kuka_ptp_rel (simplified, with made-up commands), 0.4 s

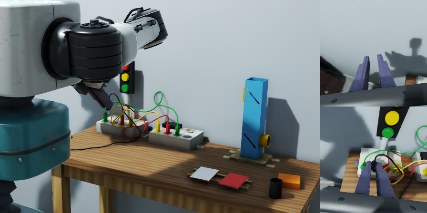R joints 94 -8 -110 79 -129 75 105, 584 93 106, 71 -3 -70, -8 -100 -4, 13. L joints 110 55 -90 112 -122 90 -105, 587 317 327, 71 29 -65, 37 -93 -1, 20. Torso joints 305. Base. Camera -644 -724 493, 86 44 -26, 46 -89 2

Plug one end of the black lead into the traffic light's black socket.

R: PTP_REL {A1 -1.61, A2 0.53, A3 -4.03, A4 0.27, A5 -6.03, A6 -2.24, A7 1.61}
R: GRIP(0.0)
